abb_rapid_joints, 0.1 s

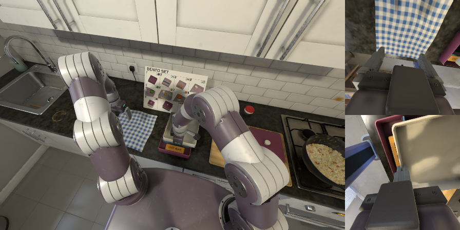R joints -42 34 26 97 -1 24 -47, 347 68 109, 0 -1 -100, 100 0 0, 2. L joints 35 34 14 99 0 34 -35, 394 427 167, 0 0 -100, 0 -100 0, 94. Torso joints 872. Base. Camera 13 22 828, 57 14 -81, 25 -97 0
T_ROB_R: MoveAbsJ [-42.0,33.6,26.3,96.5,-0.9,23.6,-47.1], vmax, fine, tool0;
T_ROB_R: g_MoveTo 2.3;
T_ROB_L: MoveAbsJ [35.3,33.9,13.8,98.7,-0.1,33.6,-35.3], vmax, fine, tool0;
T_ROB_L: g_MoveTo 94.0;
Set_torso [872.2];
Set_base [0.0,0.0,0.0];

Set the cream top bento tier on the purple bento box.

T_ROB_R: MoveAbsJ [-42.5,33.8,26.2,96.1,-0.6,23.5,-46.8], vmax, fine, tool0;
T_ROB_R: g_MoveTo 0.0;
T_ROB_L: MoveAbsJ [35.3,33.9,13.8,98.7,0.0,33.6,-35.2], vmax, fine, tool0;
